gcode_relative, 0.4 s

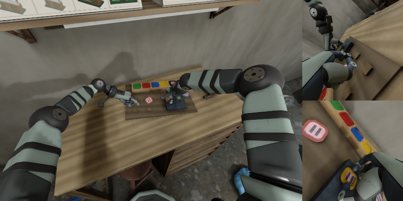R 626 -187 30, -3 0 -100, 100 5 -3, 20, tips 14 17 91, 14 60 92, 5 38 52, -9 36 47. L 600 44 41, -2 -25 -97, 10 96 -25, 0, tips 27 -65 79, 24 -92 102, 5 -34 54, -8 -32 49. Base. Head -8 48. Camera 134 -11 591, 66 -9 -75, -14 -99 0

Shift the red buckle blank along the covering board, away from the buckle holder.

T1 G91 G1 X0.0 Y0.0 Z0.0 A0.0 B0.0 C0.0 S27.3
T1 M100 (thumb) -0.9 -4.2 0.0
T1 M100 (index) -1.0 6.5 0.0
T1 M100 (middle) 0.0 -2.0 8.7
T1 M100 (ring) 0.1 -1.9 6.8
